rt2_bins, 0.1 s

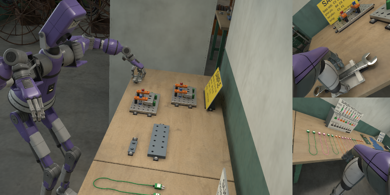R 375 -406 318, 0 0 -100, 92 -38 0, 96, tips 15 -12 123, 21 106 124, 4 106 125, -13 107 122. L 250 689 26, 0 0 -100, -93 -36 0, 50, tips 15 -15 125, 24 -79 125, 6 -80 126, -10 -40 66. Base. Camera 1193 -1091 954, -38 79 -48, 88 47 7

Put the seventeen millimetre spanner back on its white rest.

0 128 128 128 128 128 128 0 128 128 128 128 128 128 128 128 128 128 128 128 124 128 139 128 128 128 124 128 128 128 128 128 128 128 128 128 128 128 128 128 128 128
